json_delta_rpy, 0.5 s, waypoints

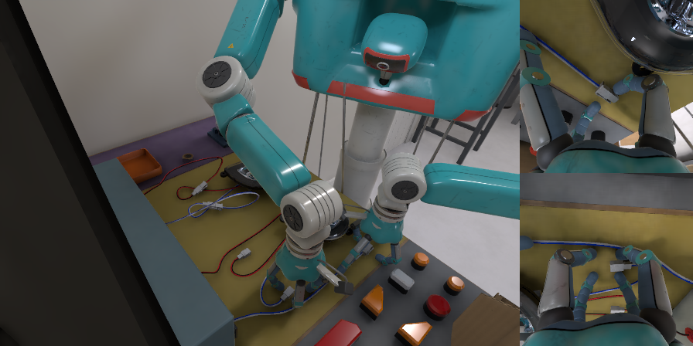R 457 -39 875, 0 0 -100, 38 -93 0, 40, tips 0 -27 123, 26 0 123, 0 27 123, -27 0 123. L 300 80 861, 0 -1 -100, -50 -87 0, 29, tips 0 21 111, 96 0 108, 0 -21 111, -96 0 108. Base. Camera 774 15 1403, -71 -31 -63, -42 91 3

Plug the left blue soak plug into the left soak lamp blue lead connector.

{"right": {"position": {"x": 29.5, "y": -15.0, "z": -0.9}, "grip": 0.14, "thumb": {"thumb_x": 0.0, "thumb_y": 10.3, "thumb_z": -3.1}, "index": {"index_x": -15.7, "index_y": 0.0, "index_z": -5.6}, "middle": {"middle_x": 0.0, "middle_y": -15.2, "middle_z": -5.2}, "ring": {"ring_x": 16.6, "ring_y": 0.0, "ring_z": -6.3}}, "left": {"position": {"x": -0.1, "y": -0.2, "z": -2.2}, "rotation": {"roll": 0.1, "pitch": 0.1, "yaw": 0.0}, "grip": 0.27, "thumb": {"thumb_x": 0.0, "thumb_y": 2.2, "thumb_z": 1.3}, "index": {"index_x": -0.8, "index_y": 0.0, "index_z": 0.5}, "middle": {"middle_x": 0.0, "middle_y": -2.8, "middle_z": 2.0}, "ring": {"ring_x": 0.2, "ring_y": 0.0, "ring_z": -0.1}}}
